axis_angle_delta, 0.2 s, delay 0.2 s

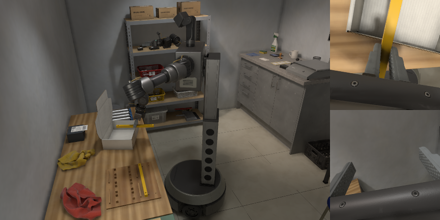R 517 -445 534, 100 5 -7, 4 -100 -3, 110. L 388 356 146, 34 6 -94, 17 -98 0, 15. Base. Camera -137 1705 964, 20 -87 -45, -98 -20 -4

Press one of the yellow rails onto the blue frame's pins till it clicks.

right position: 0.0 0.0 0.0
left position: 2.6 -5.6 0.1; rotation: 0.00 0.00 -1.00 18.2; gripper: 0.0
base: 0.0 0.0 0.0
